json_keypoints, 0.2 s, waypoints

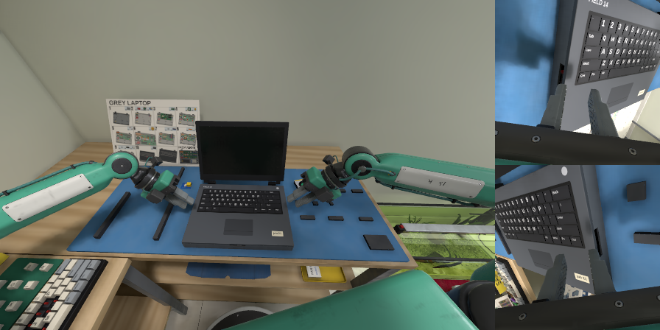R 413 -240 899, 15 60 -79, -24 -75 -62, 28. L 497 102 883, -16 -60 -78, -19 -76 62, 28. Base. Camera 136 -20 1334, 73 -17 -66, -23 -97 0
{"right": {"points": [394.8, -311.5, 993.9, 419.1, -221.9, 914.1, 407.4, -257.8, 884.6]}, "left": {"points": [516.3, 174.6, 976.4, 492.1, 84.3, 897.4, 501.4, 120.5, 867.6]}, "base": [0.0, 0.0, 0.000]}

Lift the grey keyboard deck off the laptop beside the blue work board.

{"right": {"points": [390.5, -307.6, 975.4, 414.1, -217.5, 896.0, 404.4, -253.9, 866.3]}}
